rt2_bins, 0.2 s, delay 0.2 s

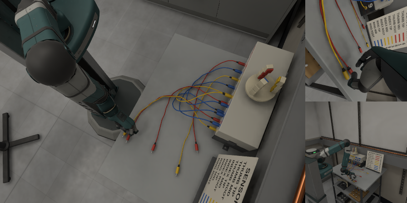R 360 -237 32, -5 -45 -89, 99 -10 0, 9, tips 17 30 106, 18 65 108, 7 44 74. Base. Camera 642 -305 945, -22 25 -94, 94 33 -13

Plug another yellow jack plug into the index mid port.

0 123 128 120 126 127 127 231 128 128 128 128 128 128 128 128 128 128 128 128
